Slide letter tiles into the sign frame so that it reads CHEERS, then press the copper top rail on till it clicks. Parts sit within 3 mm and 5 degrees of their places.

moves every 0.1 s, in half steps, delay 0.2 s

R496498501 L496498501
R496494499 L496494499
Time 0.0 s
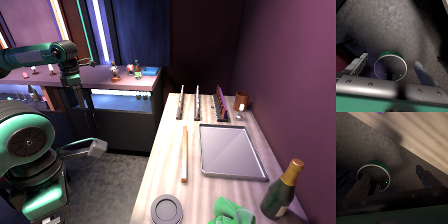C532 R449589293500600500553500415110e395560220 L401590413499600500553500415110e310550429

R498484500e503486504 L498486500e506490499
R498470502e503472504 L498472500e506476499
R496458501e503460504 L496460501e504462501
R496450501e501454506 L496450501e504458499
R496440499e501450508 L496440499e507454495
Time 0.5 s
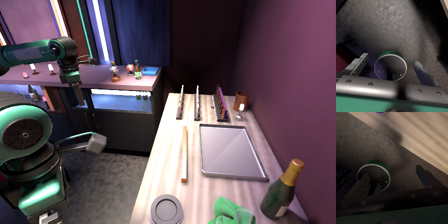C532 R449585293500600500553500415110e395557220 L401586413499600500553500415110e310547428

R498444500e501452508 L496444499e507456495
R498454500e503458506 L496454499e506462499
R498456502e503458504 L498458502e506462499
R496454501e503456504 L498456502e506460499
R496454501e501456504 L496454501e504458499
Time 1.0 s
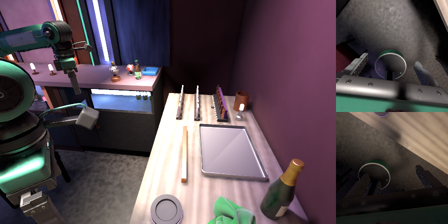C532 R449572293500600500553500415110e395545220 L401573413499600500553500415110e310536428

R496454499e501456504 L496454499e504460499
R496456499e503458504 L496458499e506462499
R496454499e503458504 L496458501e506462499
R498458502e503458504 L496460501e504462501
R496456501e503456504 L496456501e506462499
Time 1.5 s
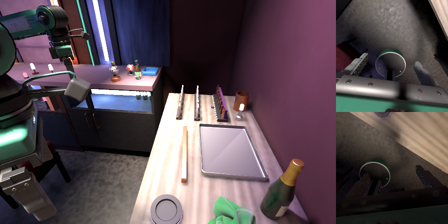C532 R449560293500600500553500415110e395534220 L401562413499600500553500415110e310524428

R496456501e503456504 L496454499e506460499
R496460499e504458502 L496460499e506460501
R496470499e504464501 L496472499e504466502
L498486502
R498494502
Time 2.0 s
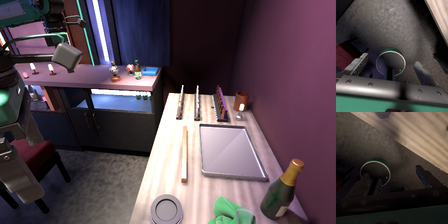C532 R449550292500600500553500415110e395522220 L401551413499600500553500415110e310513428

R498498502
hold
hold
hold
B502501499
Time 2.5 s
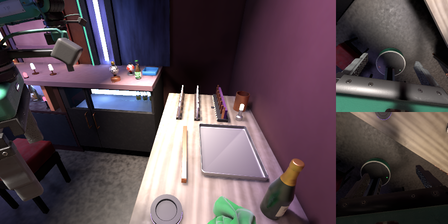C532 R449549293500600500553500415110e395520220 L401550413499600499553500415110e310511429

B505503498
B510505497
B514508496
B519510495
B523513493
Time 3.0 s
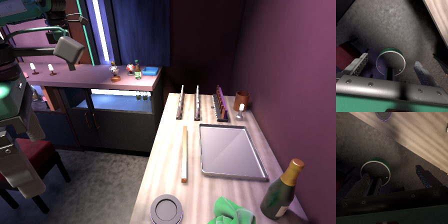C532 R450549294500600501553500415110e396520221 L403550414500600500552500415110e312511430

B528515491
B532518490
B536520489
B539521488
B543523487
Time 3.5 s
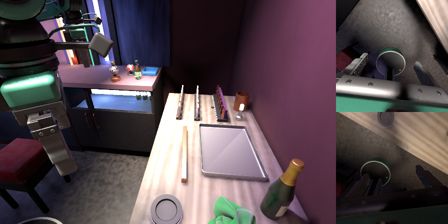C532 R457549303500600501550500413110e401520231 L414550425499600500550500413110e322511442

B546524486
L496498499 B549527485
B552528484
B555530484
B557530483
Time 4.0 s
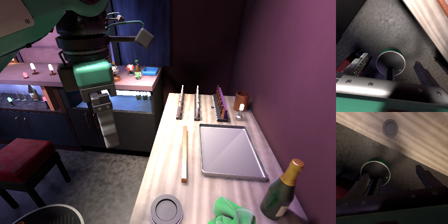C532 R470549317500600501546500411110e410520247 L433550440499600500545500411110e341511462

B560532482
B561532481
B561533481
B562534481
B564535481
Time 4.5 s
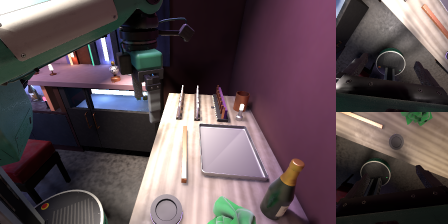C532 R488549334500600500540500408110e423520268 L459551460499600500539500408110e368511487

B564534481
B564533481
B563533481
B562533481
B562533481
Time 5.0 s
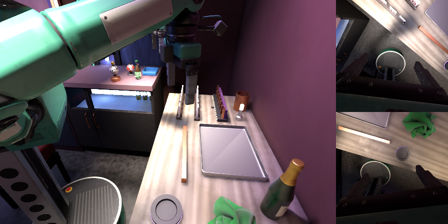C532 R509549352500600500533500406110e439520290 L489551480499600500533500406110e400511512

B561533481
B559532482
B557530483
B555529483
B552528484
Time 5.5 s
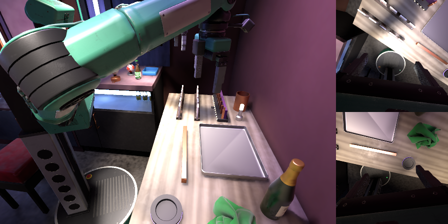C532 R529549367500600500527500404110e456520310 L518551496499600500526500404110e432511535

B549527485
B546525486
B543523487
B539521488
B535519489
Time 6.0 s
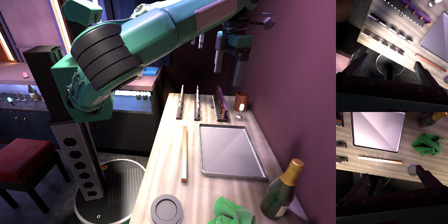C532 R547549378500600500521500402110e471520326 L543550508499600500521500402110e460511552

B531517490
B527515492
B523513493
B520511494
B514508496
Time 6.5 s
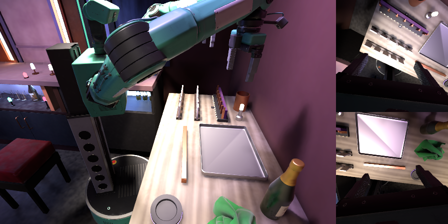C532 R559549385500600500518500402110e481520336 L559550514499600500517500402110e479511562

B510505497
B505502498
hold
hold
hold
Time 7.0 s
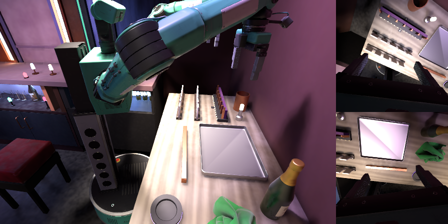C532 R563549387500600500517500401110e486520340 L565550517499600500516500401110e487511566

hold
hold
L492524499500488500492
L484550496500474500479
L477578493500462500500
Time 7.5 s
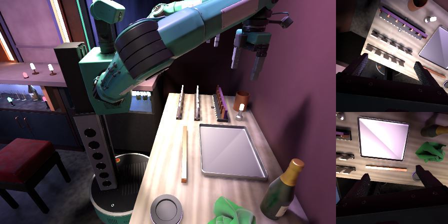C532 R563549387500600500517500401110e486520340 L565551516499600500517500401108e487511566

L475594493500454500487e497510522
L473606490500448500500e500510516
L473604490500448500487e502510512
L473604490500448498500e505512507
L473604490498448498486e508512503
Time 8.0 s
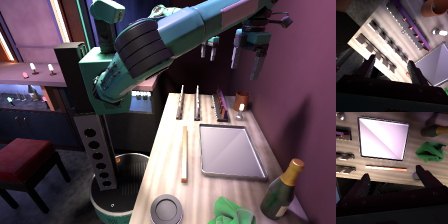C532 R563549387500600500517500401110e486520340 L559574514499600500553501415066e486512571

L473604490498448500500e512514498
L473604490500448500487e519518494
L473604490500448500500e528536504
L475604493500450500494e531550510
L478606495498452500500e535560513
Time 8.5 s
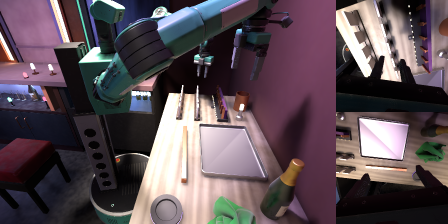C532 R563549387500600500517500401110e486520340 L553601511499600500586501448036e488515571

L484602496500456500500e535562509
L490580497500468498500
L494556499500480498500
L498528500
L498508502500496500500
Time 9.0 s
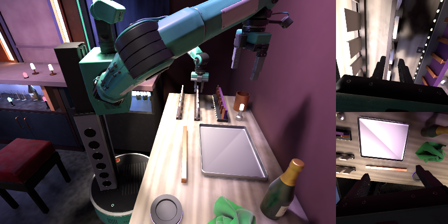C532 R563549387500600500517500401110e486520340 L549626509499600500598501483030e495528573

hold
hold
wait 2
L496498501
L496496503
hold
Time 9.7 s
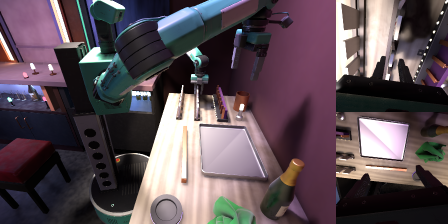C532 R563549387500600500517500401110e486520340 L549628509499600500599501486030e497529573

hold
hold
L496518499500500500496e511526505
L496536499500500500488e519548512
L498540502e517542508
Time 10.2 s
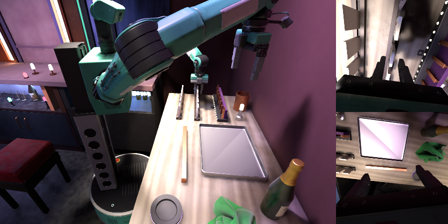C532 R563549387500600500517500401110e486520340 L549628509499600500599501486030e496529573

L500528502
L498514500
hold
hold
L498498502498500500488
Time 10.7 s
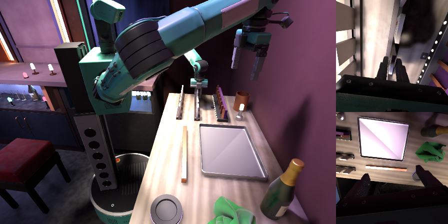C532 R563549387500600500517500401110e486520340 L549636509499600500599501486018e499536575

hold
hold
hold
L498494502
L498476502500500500497
L499450504
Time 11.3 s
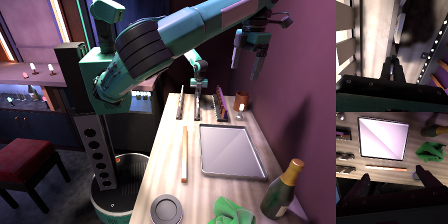C532 R563549387500600500517500401110e486520340 L549636509499600499599501486007e499536575

L509424509
L522410519
L542412532e485478504
L559428544e494490499
L574446552e507506495
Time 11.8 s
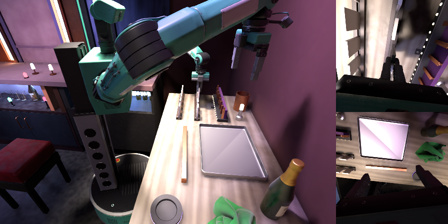C532 R563549387500600500517500401110e486520340 L551622511499600500599501485007e495531577

L579464557e515520492
L585476561e522528487
L585482561e527532479
L587484562
L583486561
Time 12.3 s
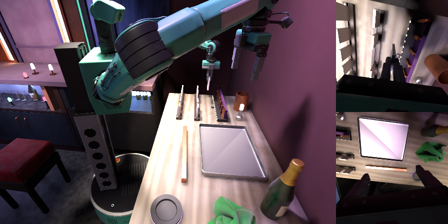C532 R563549387500600500517500401110e486520340 L571609524499600499599501485007e496532576

L570500551
L553512539
L528516520
L509510509
L498504502
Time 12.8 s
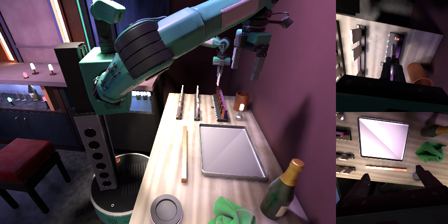C532 R563549387500600500517500401110e486520340 L591608537499600499599501485007e504542570

L496500501
hold
hold
L500504500
L500510498
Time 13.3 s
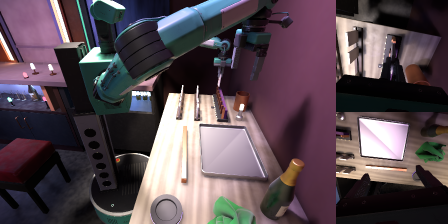C532 R563549387500600500517500401110e486520340 L592610538499600499599501485007e504543569

L500520498
L498526500
L498532502
L496536503
L498546504
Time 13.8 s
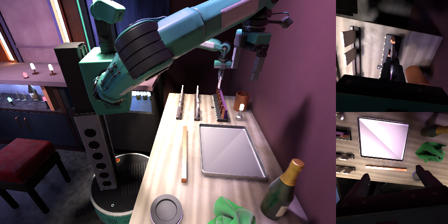C532 R563549387500600500517500401110e486520340 L593615538499600499599501485007e505546569

L496558501
L496558499e511530491
L498550500
L498534500
L496518501
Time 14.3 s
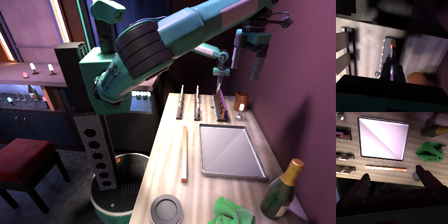C532 R563549387500600500517500401110e486520340 L593628538499600499599501486007e507551569

L496504501
hold
hold
hold
L498500500500500500523
hold
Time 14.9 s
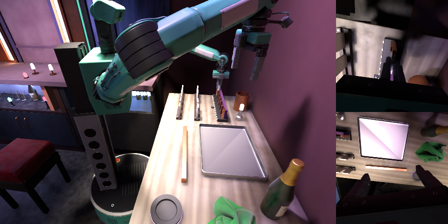C532 R563549387500600500517500401110e486520340 L593632538499600499599501486007e507554569

hold
hold
L494480501
L490450499
L470440486
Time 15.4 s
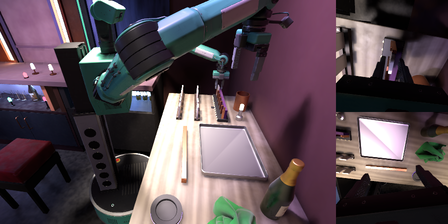C532 R563549387500600500517500401110e486520340 L593633537499600499599501486030e507554569

L436462468
L409488454e472452531
L402500449
L400502447
L402504449
